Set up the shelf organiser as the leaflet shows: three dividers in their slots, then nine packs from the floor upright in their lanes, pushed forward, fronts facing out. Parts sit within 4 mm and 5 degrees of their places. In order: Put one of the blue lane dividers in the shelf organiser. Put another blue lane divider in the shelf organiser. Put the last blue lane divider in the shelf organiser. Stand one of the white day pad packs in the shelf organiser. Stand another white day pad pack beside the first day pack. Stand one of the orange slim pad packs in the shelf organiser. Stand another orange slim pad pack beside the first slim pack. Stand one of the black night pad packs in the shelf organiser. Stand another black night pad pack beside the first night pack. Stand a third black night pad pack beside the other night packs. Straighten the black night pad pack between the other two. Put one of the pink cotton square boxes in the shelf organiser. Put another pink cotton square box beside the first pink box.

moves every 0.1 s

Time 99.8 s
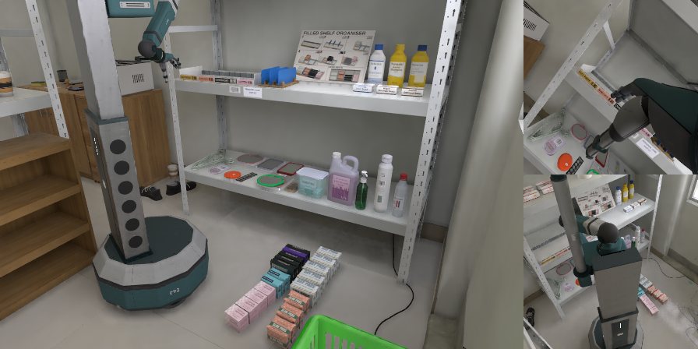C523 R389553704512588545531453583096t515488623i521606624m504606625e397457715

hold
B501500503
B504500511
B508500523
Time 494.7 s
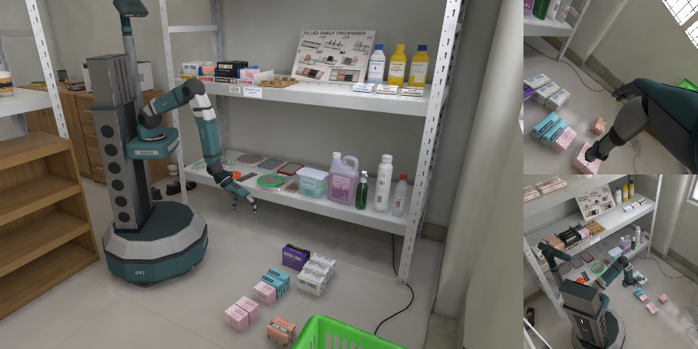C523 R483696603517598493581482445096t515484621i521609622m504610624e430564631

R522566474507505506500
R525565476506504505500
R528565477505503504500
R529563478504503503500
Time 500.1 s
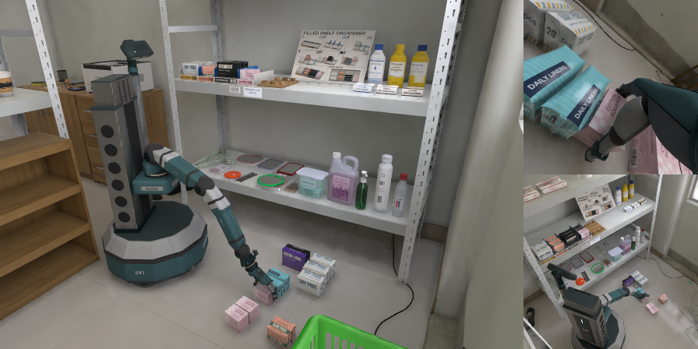C523 R504797586505600506578500437096t515484621i521609622m504610624e433674627

Rt500511503i500488503m500488501
Rt500511503m500488501
Rt500510501i500492501m500494500
Rt500505501i500494501m500494501
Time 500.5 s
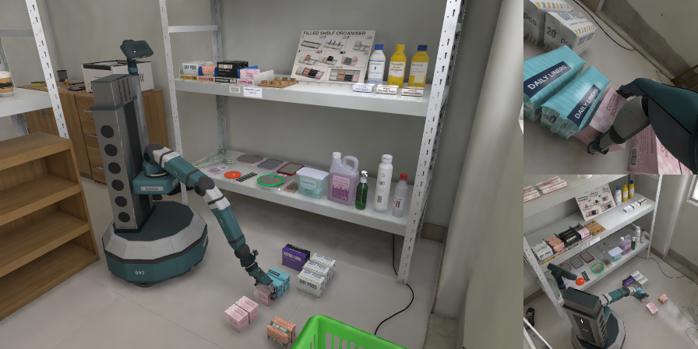C523 R504797586505600506578500437088t515494624i521598625m504598625e433674627

Rt500505500i500495500
Rt500505501m500498500
Rt500511502i500494501m500497500
Rt500516502i500491501m500495500
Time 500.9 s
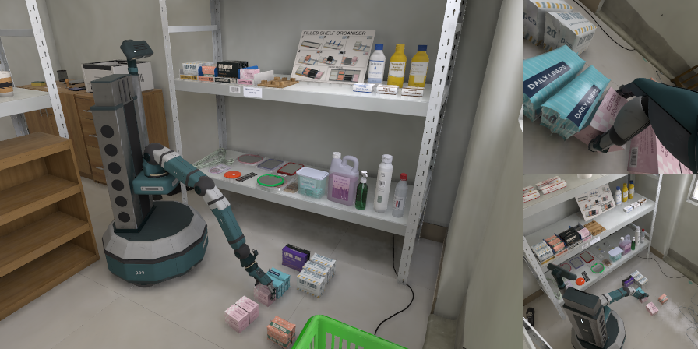C523 R504797586505600506578500437084t515497624i521595625m504597625e433674627

Rt500516501m500494500
hold
Ri500492501
Rm500494500
Rt501508501i500494501m500495500
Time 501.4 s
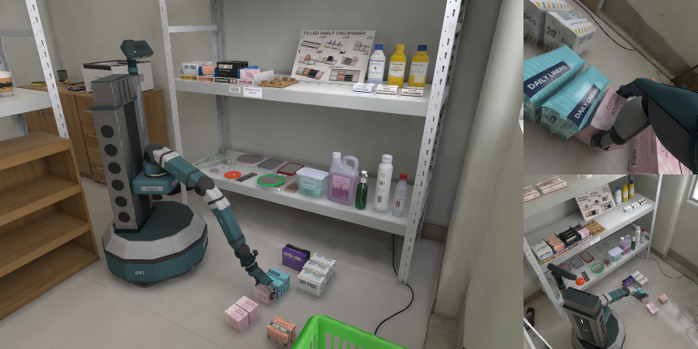C523 R504797586505600506578500437077t515502624i521593625m504594625e433674627

Rt501505500i500495500m500496500
R500499500t500503500i500497500m500497500
R499493501t500503500m500498500
R499484501m500497500
R497472502t500504501
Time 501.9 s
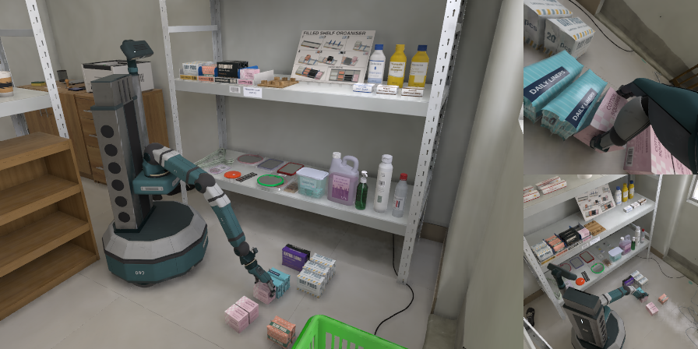C523 R503792586505600506578500437078t515500624i521593625m504594625e434669626

R493463504t500503500i500498500m500498500
R486460509
R477464515
R467473521
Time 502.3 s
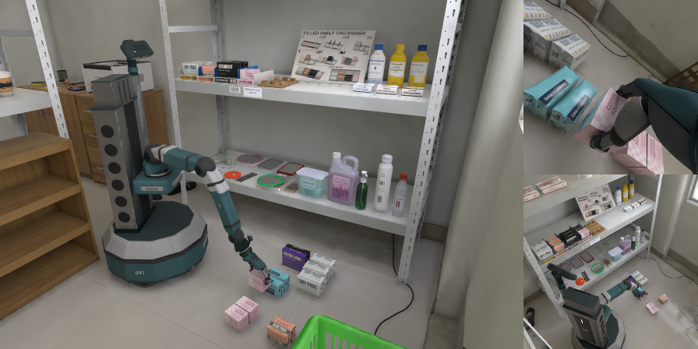C523 R496777591506600505578499437078t515500624i521593625m504594625e436648625

R460483525501501501500t500503501m500497500
R457495527
R458506527
R464520523
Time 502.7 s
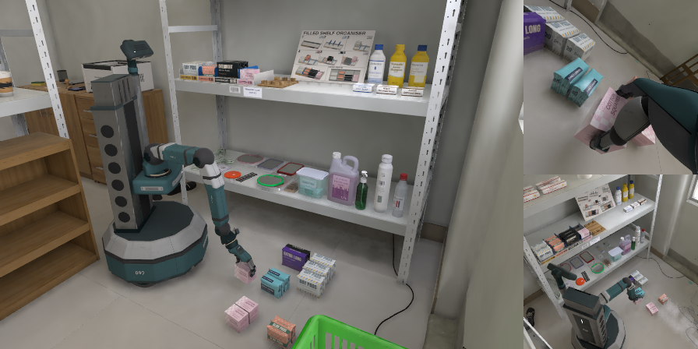C523 R478776602505600506577500436079t515499624i521593625m504594625e435637625

R472530518
R480537513
R488537508
R493531504
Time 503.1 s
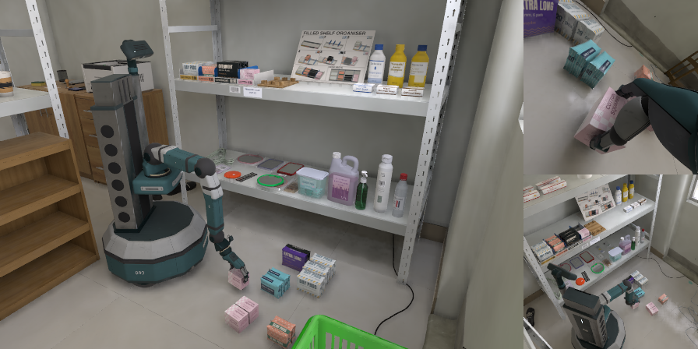C523 R470791607505600506577501436079t515499624i521593625m504594625e435649624

R497523502
R499515501
R499509500
hold
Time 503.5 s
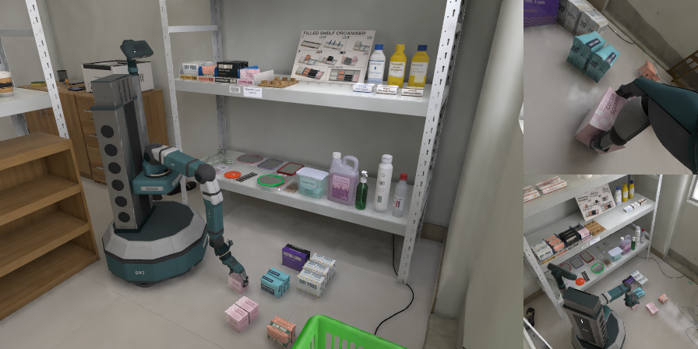C523 R470797607505600506577500436079t515499624i521593625m504594625e435657624

R500501500
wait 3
Rm500498500
Rt500502501i500500501m500499500
Rt500498501i500503501m500503500
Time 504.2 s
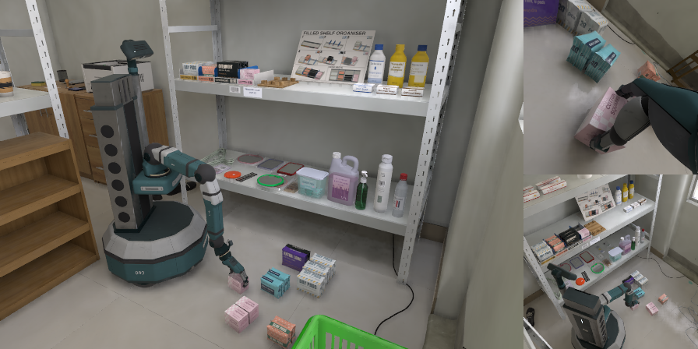C523 R470797607505600506577500436080t515499624i521593625m504594625e435657624

Rt500497500i500505500m500504500
Rt501498500m500504500
Ri500502500
hold
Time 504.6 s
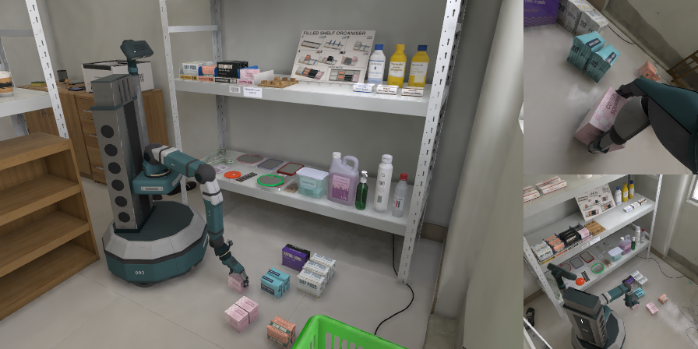C523 R470797607505600506577500436089t515494624i521599625m504598625e435657624

hold
hold
R500500499502504498500i499498501
R499500499504509495500
R499500499507515491500t500502501i499497501
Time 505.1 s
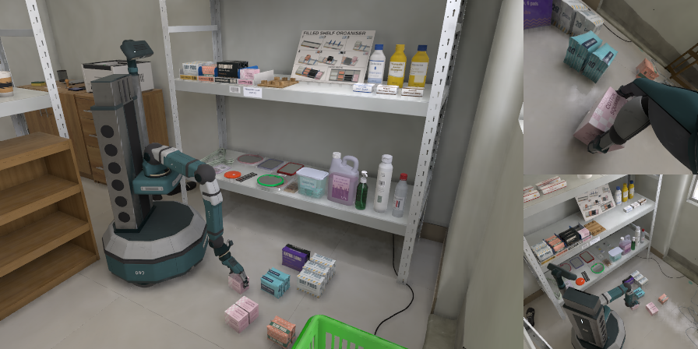C523 R470797607509599509573500431090t515494624i521600625m504598625e435657624

R498500499510521487500
R498500499512525483500i500497500
R497500499512526479500i500499500
R496501499511524477500t500504501m500499500
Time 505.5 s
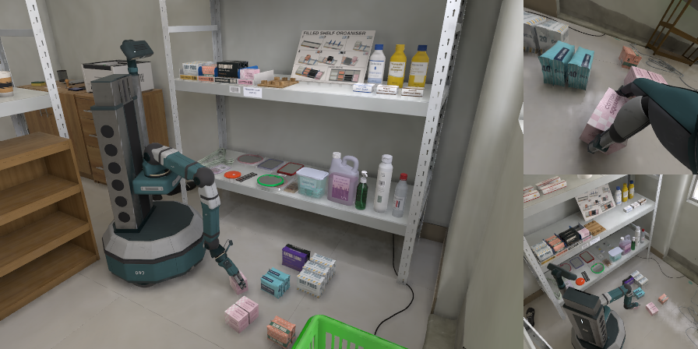C523 R470796607536591517545499411090t515494625i521599625m504598625e433662623

R496502500510522475500
R497502500508518475500
R497502500506514477500t500502500
R497502500504510483500
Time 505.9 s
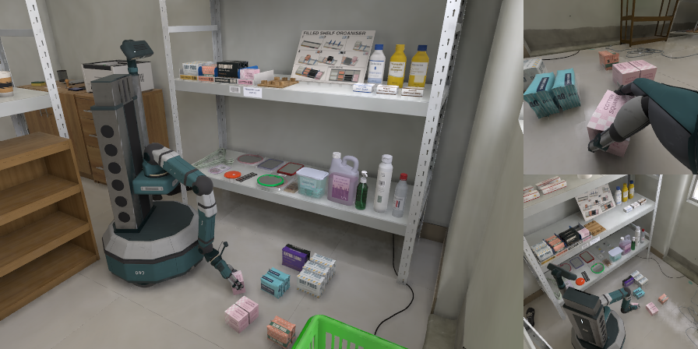C523 R470796607570571513519499402089t515496625i522601625m504598625e431673624

R498502500502506488500
R498502500501503494500t500498500i499500500m500502500
Rt500492498i499505498m500507499
Rt500489497i499508498m500511499
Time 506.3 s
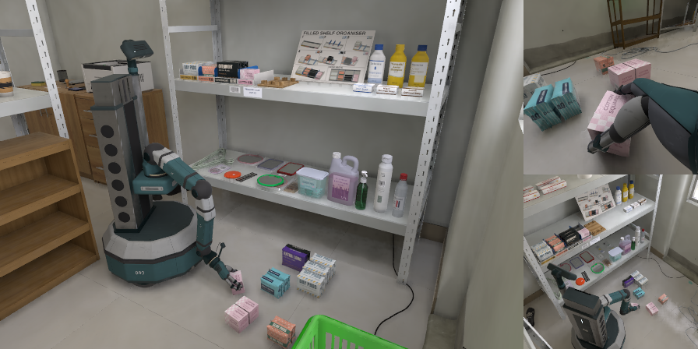C523 R470796606578562511514500401094t515493624i522603624m504601625e429678625

R500502501t500491497i499507498m500510499
Ri499505498m500507498
Rm500503499
Ri498500499m500500499
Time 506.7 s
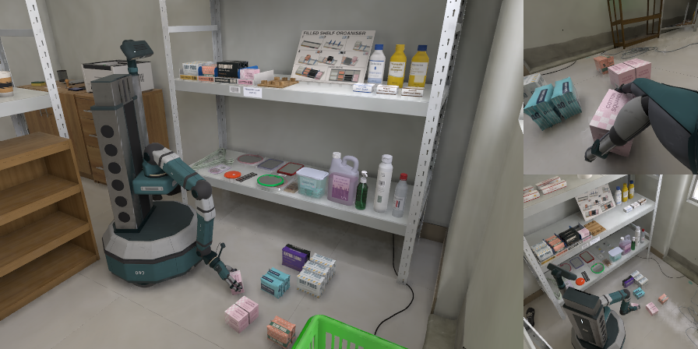C523 R470796607577562511514500401096t515484621i522611622m504611623e429678625

Rm500499500
hold
Ri499499501m500499501
hold
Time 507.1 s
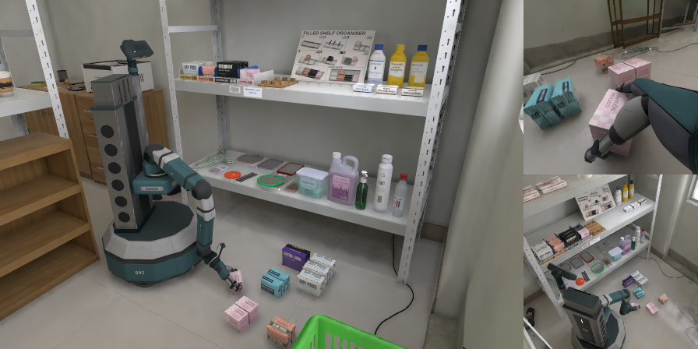C523 R470796607577562511514500401096t515484621i521611621m504610623e429678625

Ri499498501
Ri499497501
R500499500
R500495500500500501500i499498501
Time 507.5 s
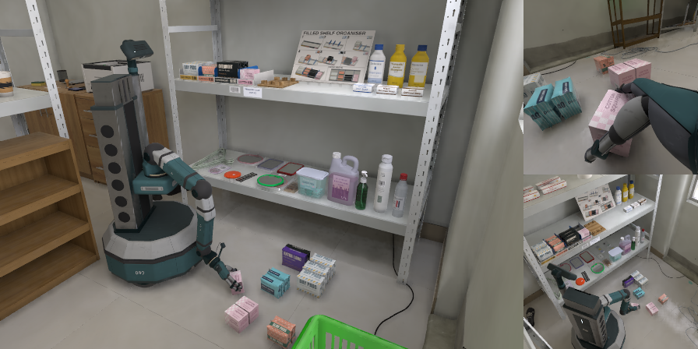C523 R470796607577563511514500401096t515484621i521610622m504610624e430678625

R500488500500498504500
R501481500499497507500
R501478499497494511500
R501479499495490517500i501501500
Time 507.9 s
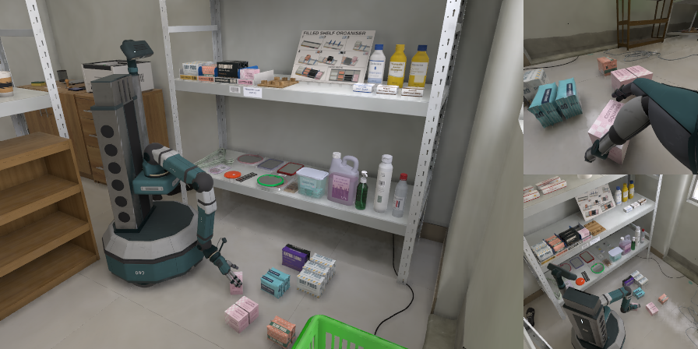C523 R470788606567573513521499402096t515484621i520608623m504610624e432667623

R502481500494486522500
R503486500492482524500
R504491500490477525500
R505495501488473525500
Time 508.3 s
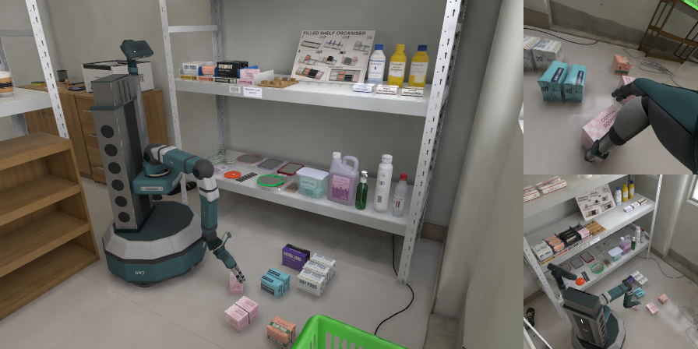C523 R470784606533593516549498413096t515484621i521609623m504610624e434650622

R505497502486470523500t500512503i500488502m500489501
R504499503483467520500t500505501i500496501m500498500
R504499504481465517500t500502501i500497501m500497501
R503500504479464515500t500506501i500495501m500494501
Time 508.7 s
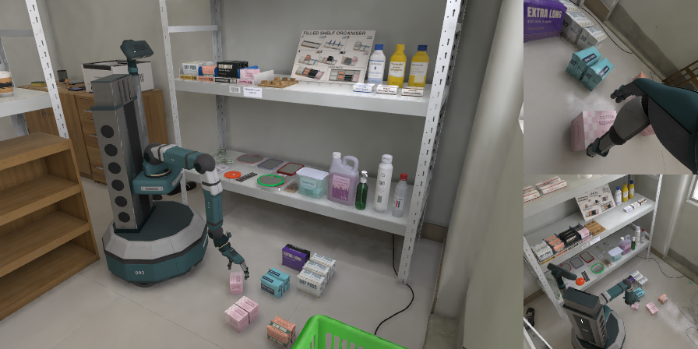C523 R470784607501600498585498447096t515489623i521604624m504605625e436644625

R502500504477465512500m500493501
R500501505476466509500i500494501
R499502506474468506500t500504501m501500500
R499503505473471503500t500501500m500498500
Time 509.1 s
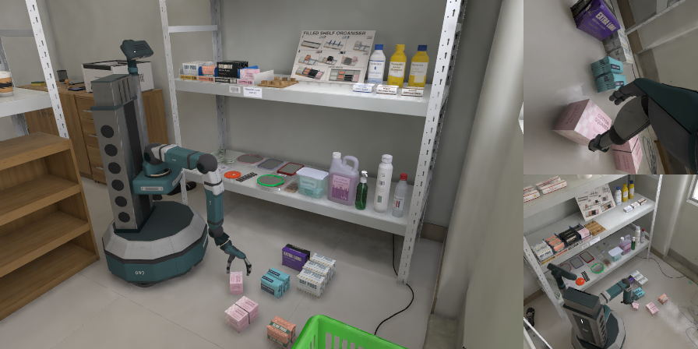C523 R470784607499592461600498494086t515497624i521597626m504599625e438646628

R498503505472474500500
R497503504474479498500
R497503503478484498500
R498502502484490498500
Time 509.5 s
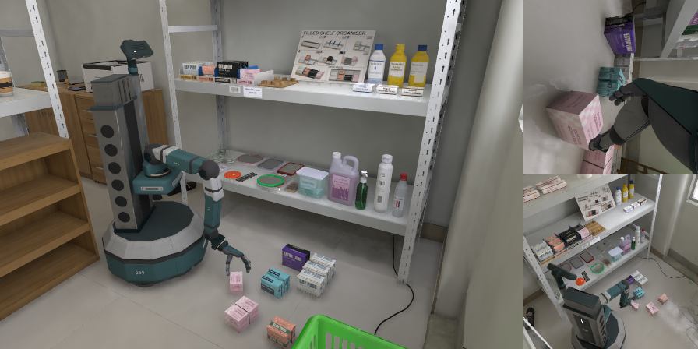C523 R469784608516573433597500523085t515497624i521597626m504597625e439654630

R499501501491494498500
hold
hold
R500500500500500500500
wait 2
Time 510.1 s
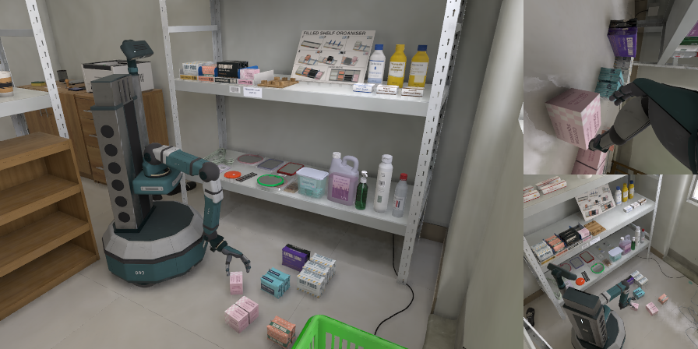C523 R470784608519569430597500526085t515497624i521597626m504597625e439657631

R499502499503502501500
R499503498507505501500
R498505496512508502500
R498508495515511503500
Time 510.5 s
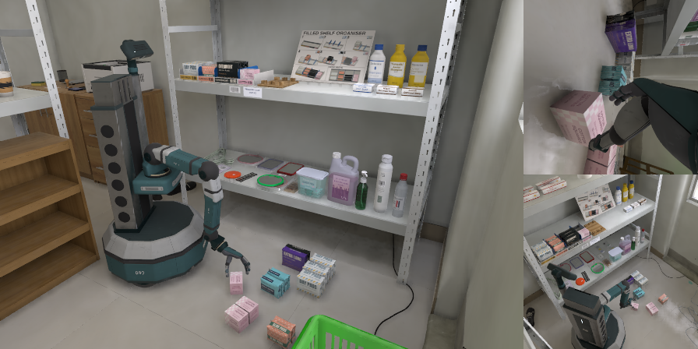C523 R468787607511578438598499517085t515497624i521597626m504597625e438656630

R498511495514511502500
R498514496512510502500
R498516498508506502500
R500515499503503501500
